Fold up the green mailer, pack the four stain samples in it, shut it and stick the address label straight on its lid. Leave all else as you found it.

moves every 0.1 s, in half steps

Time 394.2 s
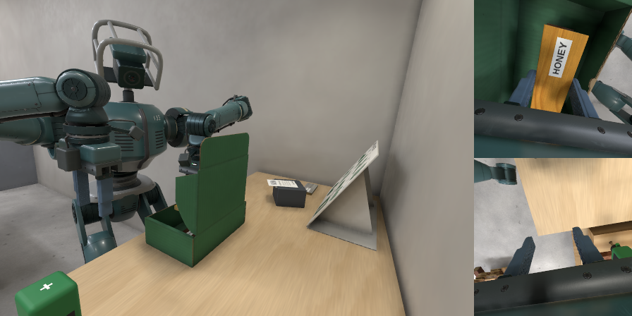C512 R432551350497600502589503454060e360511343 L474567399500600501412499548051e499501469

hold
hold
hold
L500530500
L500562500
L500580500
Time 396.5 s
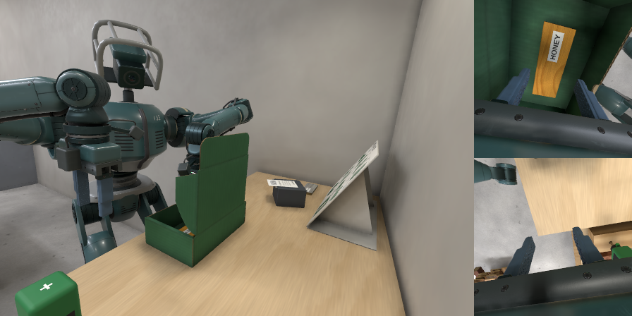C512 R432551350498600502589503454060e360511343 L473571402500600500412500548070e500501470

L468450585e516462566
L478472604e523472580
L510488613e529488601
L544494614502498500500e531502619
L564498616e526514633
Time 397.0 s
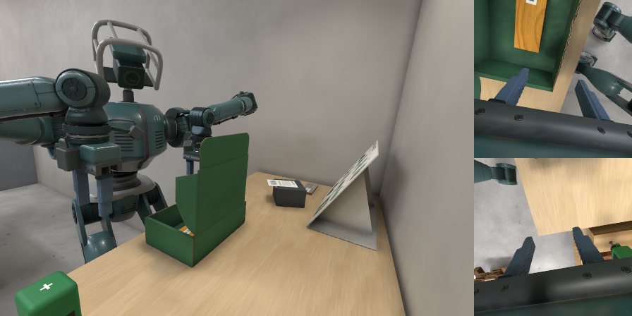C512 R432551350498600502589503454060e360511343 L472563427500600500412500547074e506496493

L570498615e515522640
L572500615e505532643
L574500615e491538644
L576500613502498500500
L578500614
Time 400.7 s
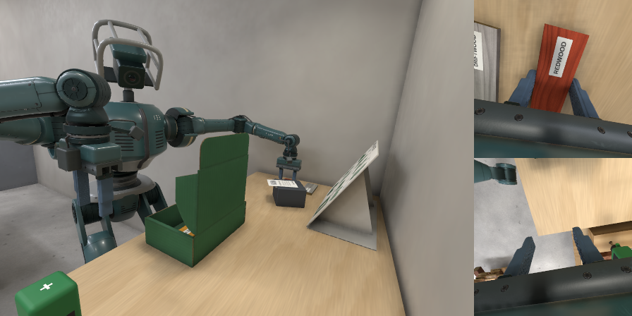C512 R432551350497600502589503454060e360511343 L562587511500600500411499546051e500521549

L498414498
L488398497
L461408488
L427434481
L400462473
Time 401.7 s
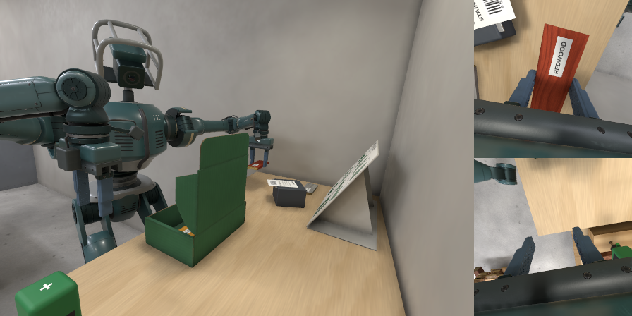C512 R432551350497600502589503454060e360511343 L522563495500600500411500546051e490524562

L404498413500502502500
L411500403e541456450
L415500394e551442430
L418500388e552432412
L418504386e550432394
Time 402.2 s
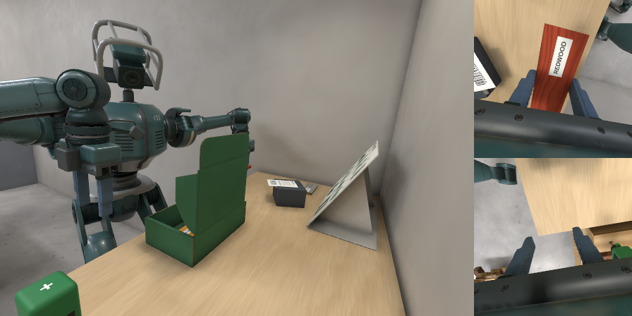C512 R432551350497600502589503454060e360511343 L500563470500600501412500547051e501513546

L420502386498500502500
L420502386
L422504384
L424504385498502502500e511458358
L424504385e497464357
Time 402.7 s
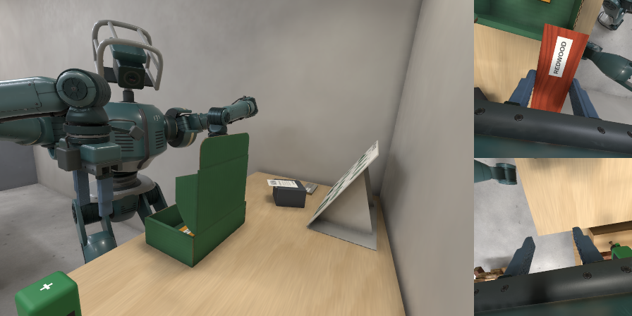C512 R432551350497600502589503454060e360511343 L480563441501600501412500548051e508499512

L428504385e487474360
L436506386e478486367
L454508393498500504500e474498387
L471510403
L494510413
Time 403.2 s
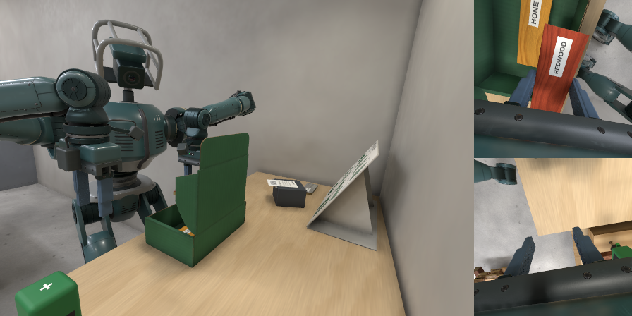C512 R432551350497600502589503454060e360511343 L469564414500600501412499548051e503495481

L513512421
L529514428
L532514437
L522510460
hold
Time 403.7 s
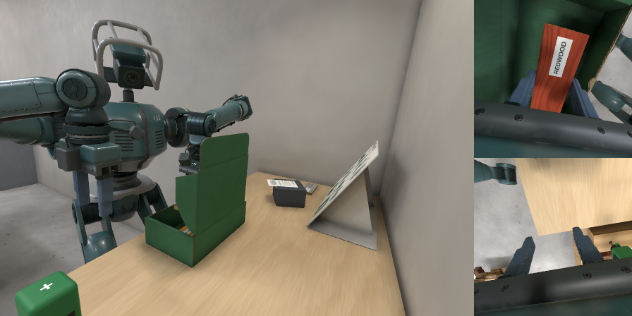C512 R432551350497600502589503454060e360511343 L475567399499600500412499548051e499500469

hold
hold
L497528506
L495558510
L497572508
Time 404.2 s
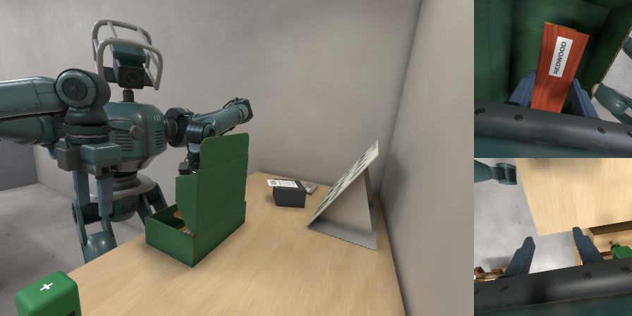C512 R432551350497600502589503454060e360511343 L474575400500600500412499548051e500503469

L498564502
L498548500e499516490
L500530500
L500512500
L500504500500500500515
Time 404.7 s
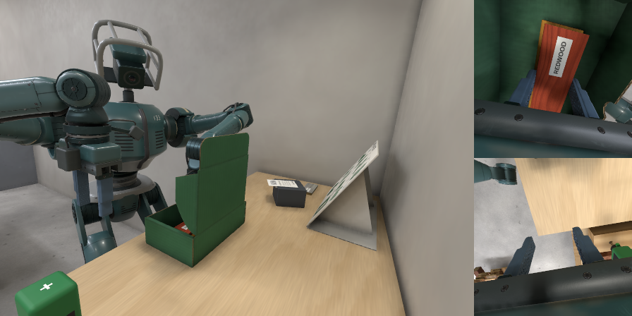C512 R432551350497600502589503454060e360511343 L474584400500600500412500548051e500507467

hold
hold
hold
L500492502
L498450504
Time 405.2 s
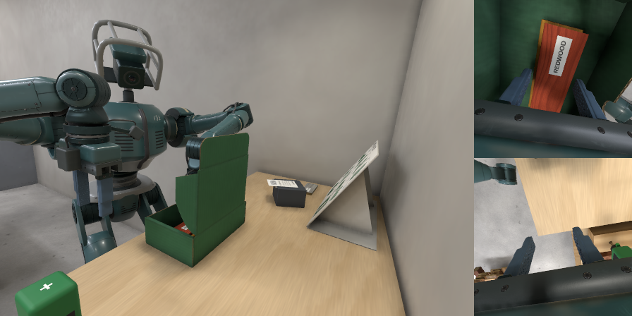C512 R432551350497600502589503454060e360511343 L474582401500600500412499548066e500507467

L493406511500500500504
L478404538
L465434571500500500506
L475462596502500498500
L498480608
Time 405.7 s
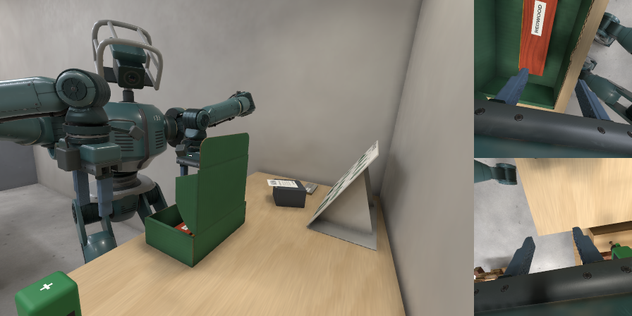C512 R432551350498600502589503454060e360511343 L469564416501600500412500548074e502496479

L530490613504500498500e526488605
L556496616506500499500e525500619
L570498615506500499500e518512626
L572500615506500499500e510522631
L574500615506500499500e500530635
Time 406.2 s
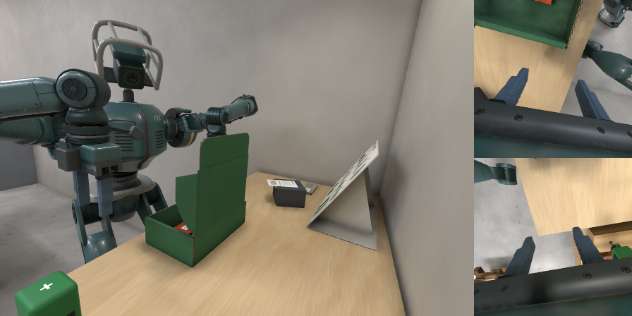C512 R432551350498600502589503454060e360511343 L483563446502600503412500548074e508497510

L576500615e489540636
L576500613504500498500
L578500614
L578502614
L578502612
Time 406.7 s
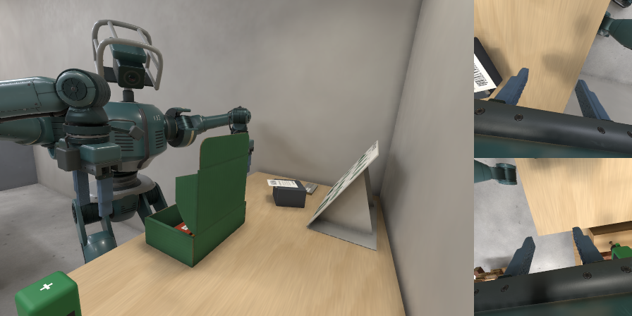C512 R432551350498600502589503454060e360511343 L501563472502600504412500548074e502511544

L581502606
L585502598504500498500
L589504584
L594508567504500498500
L602510548506500497500
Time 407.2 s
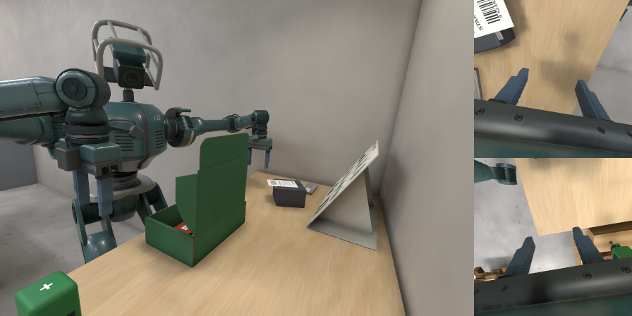C512 R432551350498600502589503454060e360511343 L526564496503600506413499548074e492522559

L608510530
L611510512506502497500e530470461
L616512503506502497500e537464449
L617512497507500495500e542462436
L617516497506500497500
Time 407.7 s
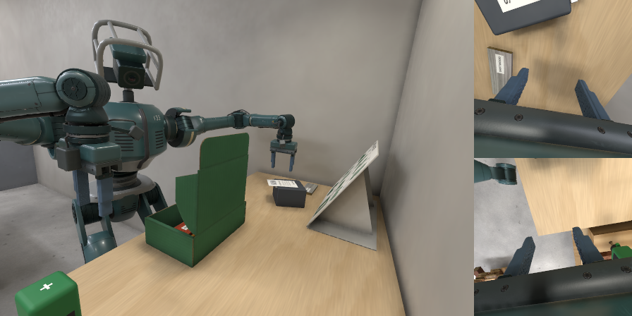C512 R432551350498600502589503454060e360511343 L555566498505599511413499549074e500515548

L619514497507502495500
L617514497
L605514496505502494500
L595514497504500496500
L576510499504500496500
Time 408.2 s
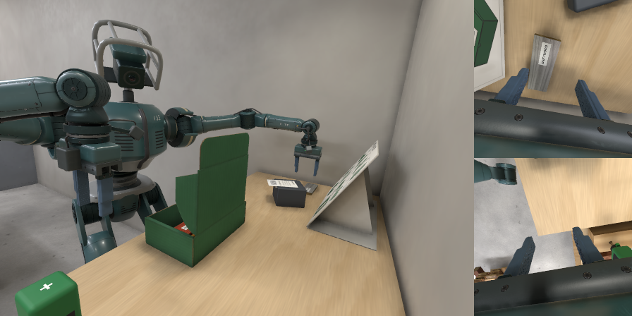C512 R432551350498600502589503454060e360511343 L582569497507599514413499549074e510513525

L542506498
hold
hold
hold
L504544504500502498500
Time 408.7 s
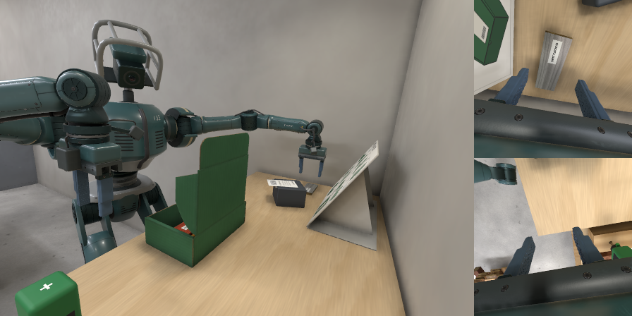C512 R432551350498600502589503454060e360511343 L585570497508599515413500550074e511514518

L505584507500504500500
L505594507
L502572502
L500546500
L500530500500500498475
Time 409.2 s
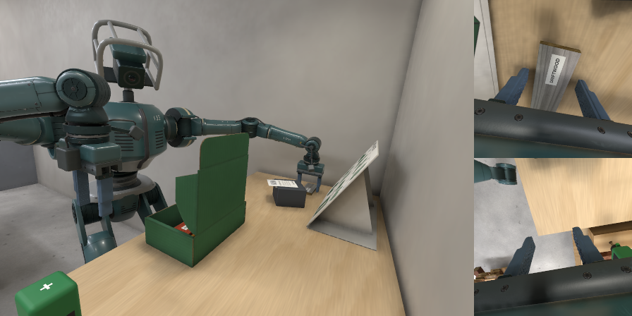C512 R432551350498600502589503454060e360511343 L586588498508599515414499551073e512522517

L500516498
L498506500500500500500
hold
hold
L500504502
L500504502500500502496
